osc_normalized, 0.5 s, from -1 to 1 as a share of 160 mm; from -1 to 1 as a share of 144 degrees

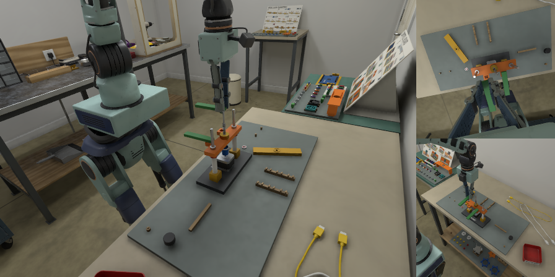R 420 30 215, 0 0 -100, 5 -100 0, 17. Base. Camera 714 -480 475, -48 70 -53, 85 53 -7

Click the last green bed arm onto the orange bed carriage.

[-0.024, -0.005, -0.282, 0.000, 0.001, -0.019, 0.99, 0.000, 0.000, 0.000]
